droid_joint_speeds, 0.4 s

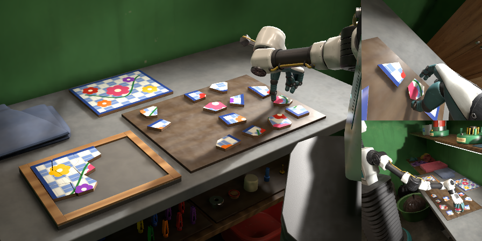R joints -6 59 58 27 -75 104, 201 -775 895, -1 0 -100, -51 -86 0, 66, tips 15 6 124, 24 87 125, 6 88 125, -10 40 66, -21 39 60. Torso joints 454. Base. Camera 136 660 1599, 23 -84 -49, -97 -26 -1

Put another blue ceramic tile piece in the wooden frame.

[0.16, -0.13, -0.20, -0.16, 0.09, -0.08, 0.31, 0.000, 0.000, 0.000, 0.000, 0.000, 0.000, 0.000, 0.000, 0.000, 0.000, 0.000, 0.000, 0.000, 0.000, 0.000, 0.000, 0.000, 0.000, 0.000]
